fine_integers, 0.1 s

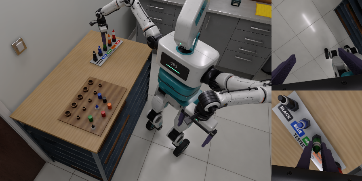R 138 -732 99, 1 0 -100, -38 -93 0, 25. L 388 327 308, 0 0 -100, 0 -100 0, 128. Base. Camera 865 448 1129, -43 -46 -78, -74 67 1
13790,-73248,9927,-30789,6057,-93,2453,38784,32669,30832,-31414,2,-3,12800,0,0,0

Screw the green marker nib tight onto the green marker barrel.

13755,-73232,9921,-30781,6032,-57,3753,38783,32674,30825,-31414,0,-2,12800,-2,-2,-2
